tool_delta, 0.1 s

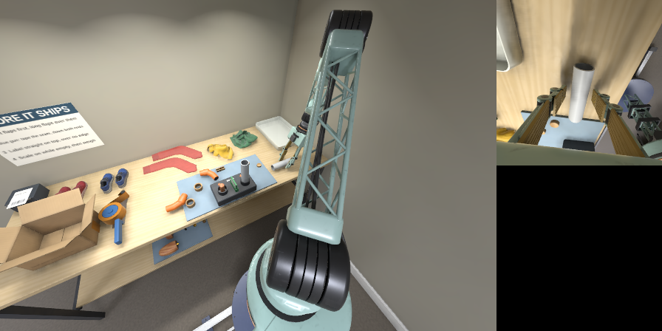R 257 819 815, -33 93 -17, 46 0 -89, 69. Base. Camera 856, 0 73 69, 100 0 0

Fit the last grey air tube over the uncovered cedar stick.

R499500505500500500500
